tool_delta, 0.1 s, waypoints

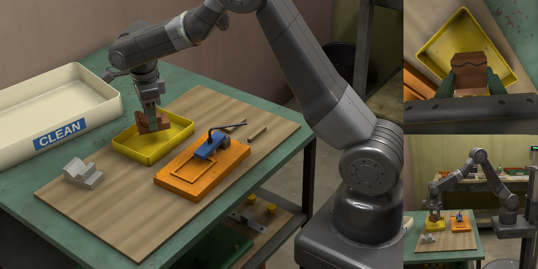R -189 858 1266, 0 100 0, -28 0 96, 50. Base. Camera 939, -4 58 81, 100 7 0

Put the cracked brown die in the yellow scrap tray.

R500500497500500500490 B500500500
